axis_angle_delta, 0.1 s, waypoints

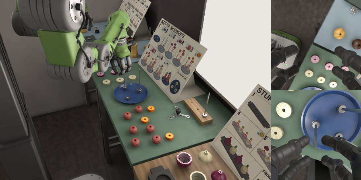R 382 195 134, 0 0 -100, 31 -95 0, 17, tips 19 -17 147, 18 16 146, -18 16 147, -18 -16 147. L 288 517 241, 0 0 -100, 93 36 0, 56, tips 18 36 146, 18 -36 146, -18 -35 146, -18 36 146. Base. Camera 11 -794 795, 33 73 -59, 91 -42 -1

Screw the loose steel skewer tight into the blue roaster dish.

right position: 0.6 -0.8 0.0; rotation: -0.01 -0.01 1.00 28.5; gripper: 1.6; thumb: 0.0 -0.1 0.0; index: 0.0 -0.1 0.0; middle: 0.0 -0.1 0.0; ring: 0.0 0.0 0.0
left position: 0.0 0.0 0.0; rotation: -0.50 -0.15 -0.85 0.9; gripper: 5.6; thumb: 0.0 0.0 0.0; index: 0.0 0.0 0.0; middle: 0.0 -0.1 0.0; ring: 0.0 0.1 0.0
base: 0.0 0.0 0.0
